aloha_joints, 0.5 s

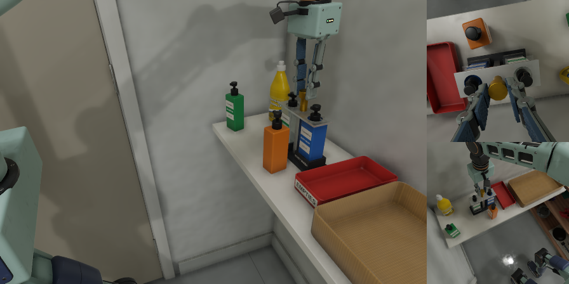R joints 0 56 20 55 -18 71 -160, 677 103 192, 0 0 -100, 4 100 0, 28. Torso joints 352. Camera 213 -367 421, 36 79 -50, 89 -44 -6
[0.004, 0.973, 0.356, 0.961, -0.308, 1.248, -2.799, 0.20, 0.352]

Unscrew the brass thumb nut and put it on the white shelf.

[-0.013, 0.975, 0.321, 0.950, -0.275, 1.256, -2.629, 0.28, 0.352]
